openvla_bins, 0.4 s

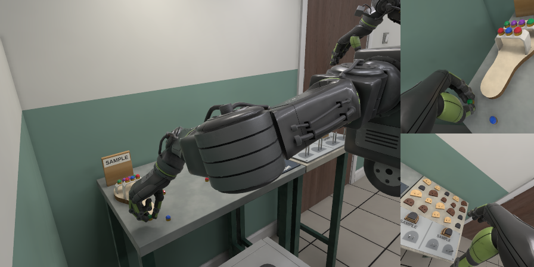R 572 -278 976, 7 95 31, -44 -24 86, 96, tips 15 -12 123, 21 106 124, 4 106 125, -13 107 122, -28 104 102. L -131 212 655, 8 94 34, 99 -10 5, 6, tips 15 -37 124, 24 -57 126, 7 -58 125, -10 -40 61, -21 -40 55. Camera 424, -7 -95 -30

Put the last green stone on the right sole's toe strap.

128 128 128 128 128 128 255 128 128 128 128 128 128 128 128 128 128 128 128 128 128 128 164 88 166 130 165 141 0 128 128 128 128 128 128 128 128 128 128 128 128 128 128 128
